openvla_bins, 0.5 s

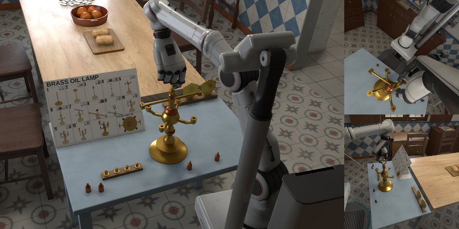R -1 -129 1543, -10 61 79, 44 74 -51, 6, tips 20 45 176, 30 87 177, 8 57 91, -14 54 84, -30 54 77. Camera 1975, 5 -79 -62

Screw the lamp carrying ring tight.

127 127 129 124 187 172 14 129 125 129 129 133 130 128 128 128 128 128 128 128 128 128
